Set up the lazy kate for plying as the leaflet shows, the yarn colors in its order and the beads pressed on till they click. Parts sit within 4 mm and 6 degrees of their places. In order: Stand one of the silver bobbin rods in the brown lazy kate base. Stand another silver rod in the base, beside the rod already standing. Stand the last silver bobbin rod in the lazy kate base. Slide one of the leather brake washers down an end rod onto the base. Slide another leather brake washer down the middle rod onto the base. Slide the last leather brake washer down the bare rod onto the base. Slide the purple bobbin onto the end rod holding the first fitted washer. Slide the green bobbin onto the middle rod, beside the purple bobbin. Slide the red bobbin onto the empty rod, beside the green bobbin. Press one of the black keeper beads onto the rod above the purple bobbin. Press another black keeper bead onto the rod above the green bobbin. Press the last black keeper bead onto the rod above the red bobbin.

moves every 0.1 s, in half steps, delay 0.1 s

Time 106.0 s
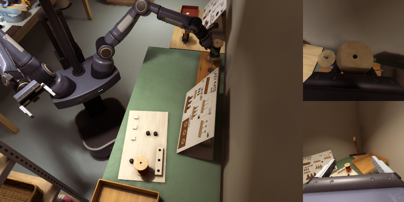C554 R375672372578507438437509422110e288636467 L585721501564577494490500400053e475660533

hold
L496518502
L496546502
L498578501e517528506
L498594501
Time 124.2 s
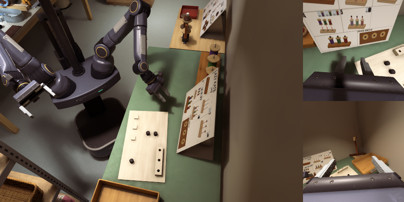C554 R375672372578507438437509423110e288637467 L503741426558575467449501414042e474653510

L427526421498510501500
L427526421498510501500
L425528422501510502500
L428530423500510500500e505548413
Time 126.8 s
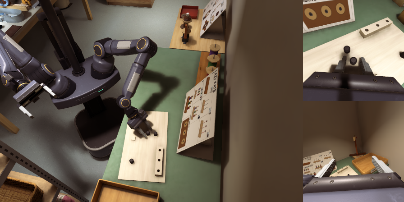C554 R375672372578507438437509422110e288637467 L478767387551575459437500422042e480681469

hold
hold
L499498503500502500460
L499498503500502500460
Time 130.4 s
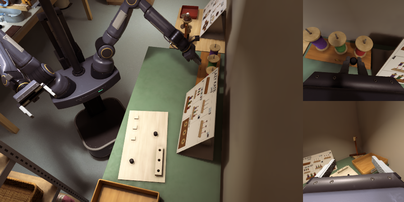C554 R375672372578507438437509422110e288637467 L561730490565575490486500401021e464649533

L568476586500488500500
L565476585500488500500
L565476585499490498500
L566478582501492497500
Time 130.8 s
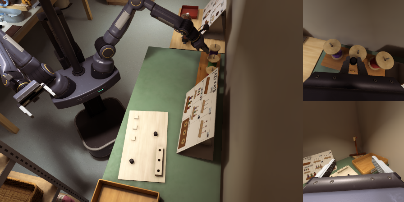C554 R375672372578507438437509422110e288636467 L576725509565576496494500400021e468656539

L563480582502492499500
L553488567500492500500
L544496556499494498500
L526508534
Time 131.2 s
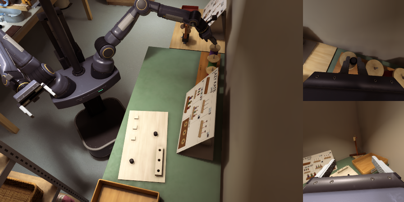C554 R375672372578507438437509422110e288636467 L589722525565576500500500400021e474665543

L511512517
L503506505502498499500
hold
hold
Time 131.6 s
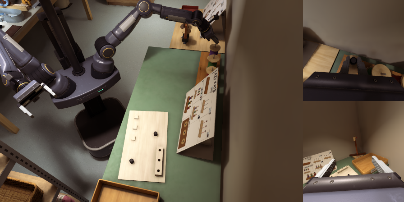C554 R375672372578507438437509422110e288636467 L592724528566575501501500400021e477670544

hold
hold
hold
L496498497
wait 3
L496504500
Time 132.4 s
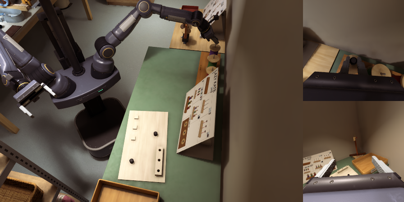C554 R375672372578507438437509422110e288636467 L592725528566575501501500400021e477670544

L496510500
L497516499
L497518499
L497510499
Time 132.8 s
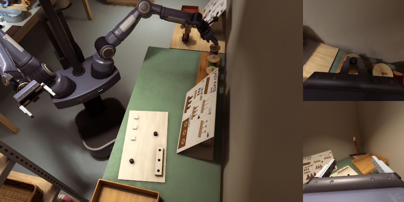C554 R375672372578507438437509422110e288636467 L591728528566575501501500400021e477670544

hold
hold
L498508501
L498518501
L497522499
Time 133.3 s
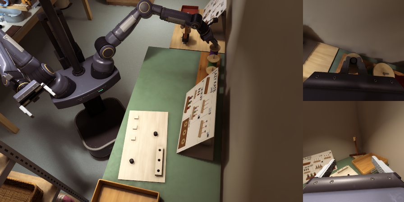C554 R375672372578507438437509422110e288636467 L591729528566575501501500400021e478671544

L496528500
L496534502
L496538502
L498538501
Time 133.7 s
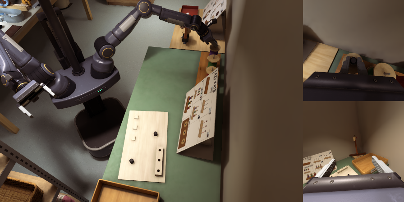C554 R375672372578507438437509422110e288636467 L591730528568574501501500400021e477671544

L499536503499500507500
L499524503
L499510503
L498498501
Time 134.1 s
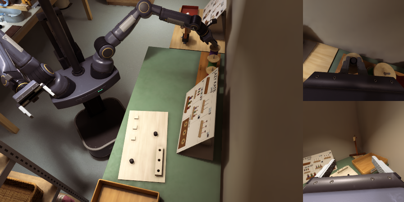C554 R375672372578507438437509422110e288636467 L591730528567574501501500400021e477671544

L498488501
L497486499
L497488499
hold
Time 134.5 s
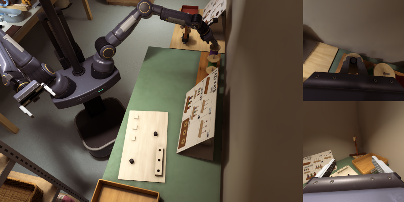C554 R376672372578507438437509422110e288637467 L591729528566575501501500400021e477671544

hold
L496500500
L496506500
L497506499
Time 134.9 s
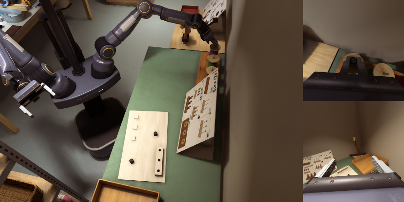C554 R375672372578507438437509422110e288636467 L591729528566575501501500400021e477671544

L498502501500500500521
hold
hold
hold
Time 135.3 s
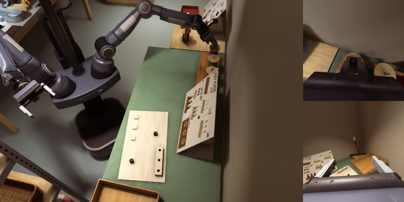C554 R375672372578507438437509422110e288636467 L591730528566575501501500400021e478671544

hold
L497498499
L495496498
L483484498
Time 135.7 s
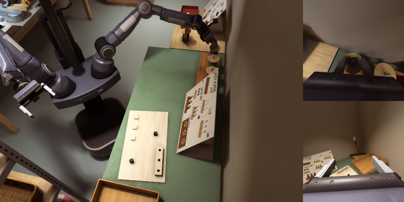C554 R375672372578507438437509422110e288636467 L591730528566575501501500400042e478671544

L470470496500502500500
L448464476500504500500
L431470454500506500500
L422482433500510500500
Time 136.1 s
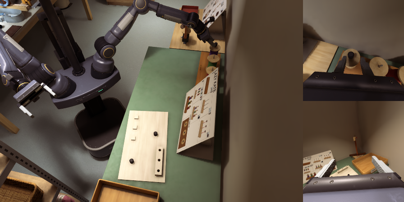C554 R375672372578507438437509422110e288636467 L583725524566575500499500400042e473664545

L424498423498512501500
L428510414498512501500
L432514414500512500500
L433516411501514502500
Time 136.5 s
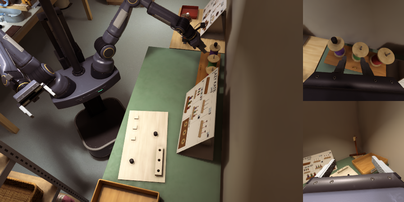C554 R375672372578507438437509423110e288636467 L568725507566575494491500400042e464652541

L433518411501514502500
L433520411500516500500
L435520410500516500500
L433522411498516501500e499494482
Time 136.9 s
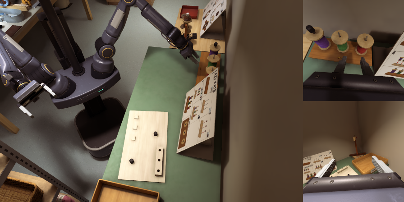C554 R375672372578507438437509423110e288636467 L554729488565575487480500402042e460646534

L435520410498516501500
L434522413500518500500
L437520414500518500500
L434520413500516500500
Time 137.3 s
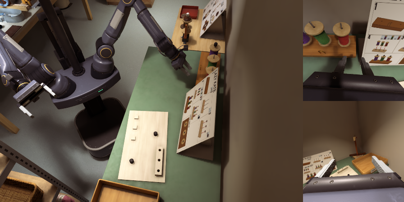C554 R375672372578507438437509423110e288637467 L540734469562575479468500405042e460645530

L434520413500516500500
L433520411500518500500e530520479
L436520412498518501500
L436520412498518501500
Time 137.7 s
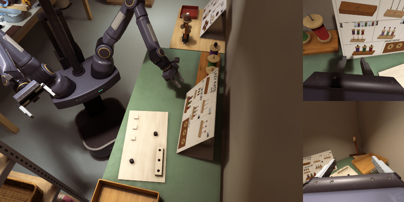C554 R375672372578507438437509422110e288637467 L526739450559575471456500410042e465647525

L433520411500516500500
L434520413500516500500
L435520415500516500500
L435520415500516500500e536538446
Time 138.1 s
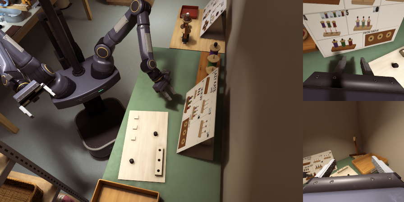C554 R375672372578507438437509423110e288637467 L512743430555575464445500416042e473653516

L435520415500514500500e535542440
L434520413500514500500
L434518413500514500500
L434520413498512501500
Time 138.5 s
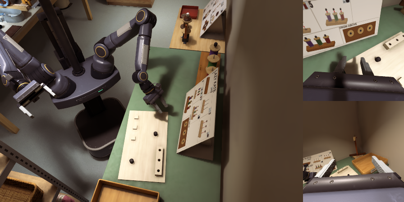C554 R375672372578507438437509423110e288637467 L499748411551575459437501423042e480661503

L435522415498510501500
L448526426500508500500
L461528437500508500500e503542439
L477526458e505538459
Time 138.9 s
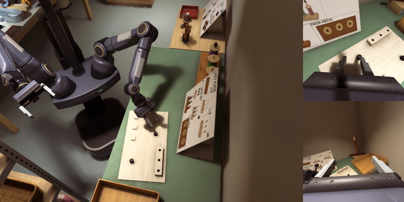C554 R375672372578507438437509423110e288637467 L487754394548576455431500427042e482670486

L491522475
L500510491499502498500
L499502498
hold
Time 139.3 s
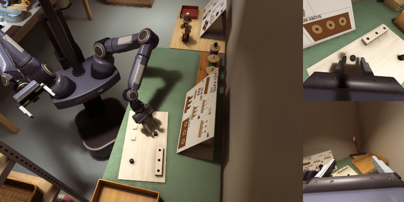C554 R375672372578507438437509422110e288637467 L485758388547575454430500429042e482675479

hold
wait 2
L500500504
hold
hold
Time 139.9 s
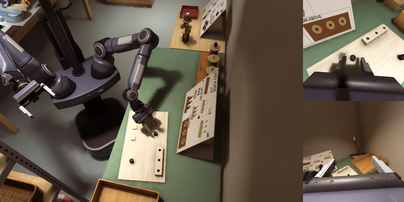C554 R375672372578507438437509422110e288637467 L485758389547575454430500429042e482675479

L501498502
hold
hold
L506520494
L514540488
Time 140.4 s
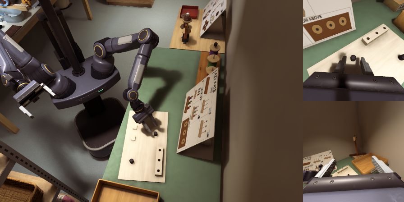C554 R375672372578507438437509422110e288637467 L485758389547575454430500429042e482675479

L516544484
L514536488
L508520493
L504508498
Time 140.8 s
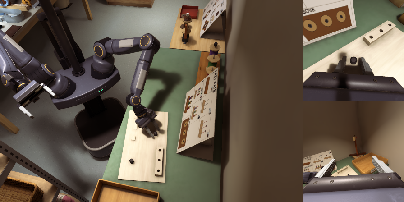C554 R375672372578507438437509422110e288637467 L488767386547575454430501429042e484682476

hold
hold
L499498503500500500460
L498498501500500500460
L498498501500500500460
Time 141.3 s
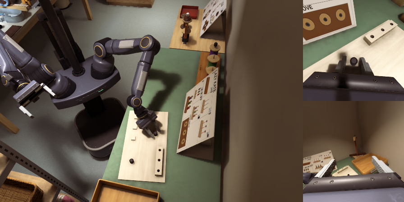C554 R375672372578507438437509422110e288637467 L489768385547575454430500429042e484683475

hold
L499498503500500500462
hold
L501494502
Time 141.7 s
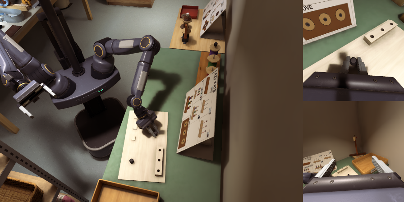C554 R375672372578507438437509422110e288637467 L489768385547575454430500429021e484683475

L501482502
L502464508498498501500
L510448526500496500500
L523436549500494500500
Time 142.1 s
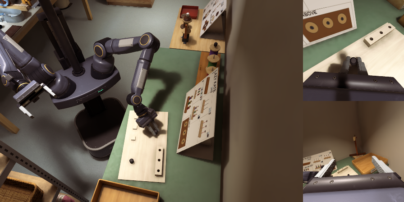C554 R375672372578507438437509422110e288637467 L489763386547575454430500428021e484680477

L534436570500492500500
L542446584500490500500e496448580
L545454590500488500500e493452584
L546462591500488500500
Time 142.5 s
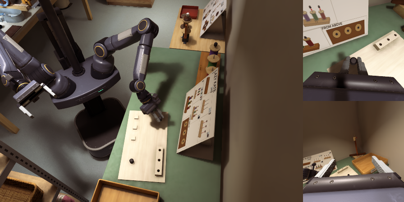C554 R375672372578507438438509422110e288637467 L497750402550575457435500424021e482668491

L548464595500486500500
L548466595500486500500
L548466592500486500500
L551466593500484500500
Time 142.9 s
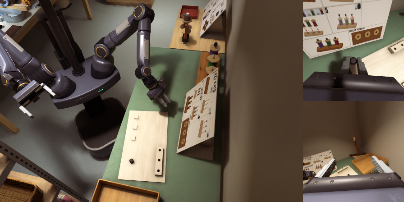C554 R375672372578507438437509422110e288636467 L507743422554575462443500418021e477657508

L555468591500484500500
L557470587502484499500e461468549
L563470589502484499500
L565472585500484500500
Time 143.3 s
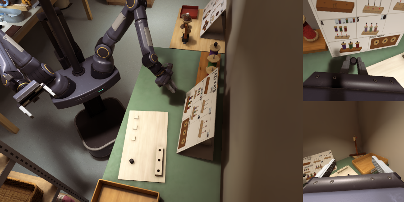C554 R375672372578507438437509422110e288636467 L519736442558575469453500412021e468648520

L568474581500484500500
L571474580500482500500
L574476580500482500500
L575478578500484500500e498504522
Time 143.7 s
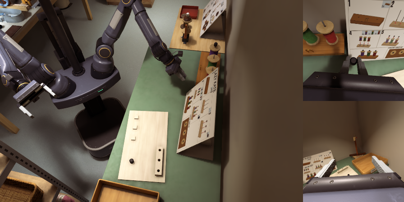C554 R375672372578507438437509422110e288636467 L534731459561575476465500407021e461644526

L580478575502484499500e508512523
L580480570502486499500e513518520
L582480571499486498500e518522520
L584480570499486498500
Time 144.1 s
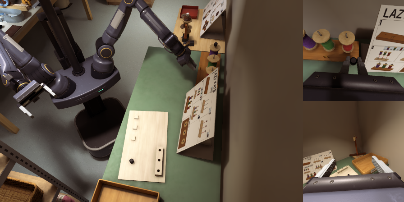C554 R375672372578507438437509422110e288636467 L552727475563576484475500403021e462646531

L583480568500486500500
L583480568500486500500
L582482567501488497500
L579484564501490497500
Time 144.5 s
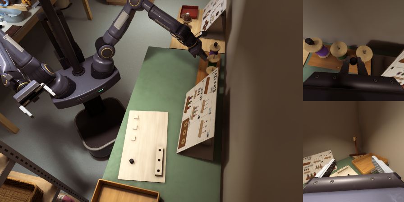C554 R375672372578507438437509422110e288637467 L570723490565576490485500401021e468653535

L566492553500494500500
L551500543500496500500
L531510527501496497500
L514514513
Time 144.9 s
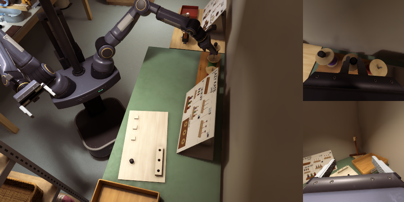C554 R375672372578507438437509422110e288637467 L584723501565576493489500401021e475662537

hold
L498500501500500500500
hold
hold
hold
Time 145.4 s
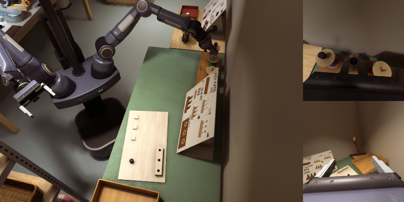C554 R375672372578507438437509422110e288637467 L585725502565575494490500400021e476664537

hold
L496496497
hold
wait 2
L496504502
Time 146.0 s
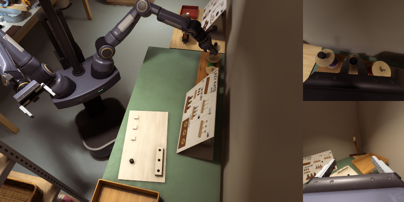C554 R375672372578507438437509422110e288637467 L585724501565575494490500400021e476664537

L496512502
L498518501
L497518499
L497512499
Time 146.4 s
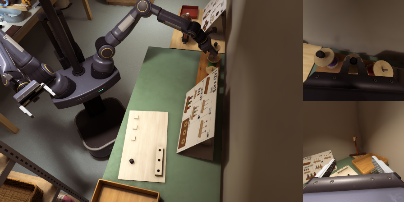C554 R375672372578507438437509422110e288637467 L585728501565575494490500400021e477665537

hold
hold
hold
L498506501
L498516501
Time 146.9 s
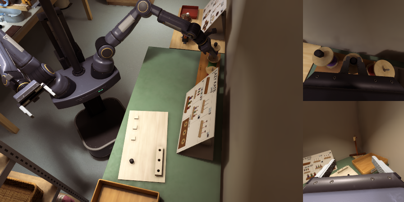C554 R375672372578507438437509422110e288637467 L585729501565575494490500400021e477665537

L497522499
L496528500
L496532502
L496538502
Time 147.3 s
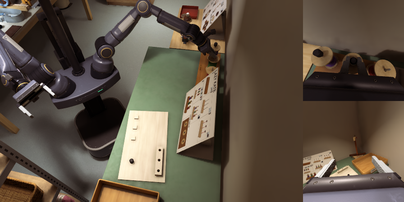C554 R375672372578507438437509422110e288636467 L585730501567574493490500401021e477665537

hold
L497536504
L499524503
L499510503
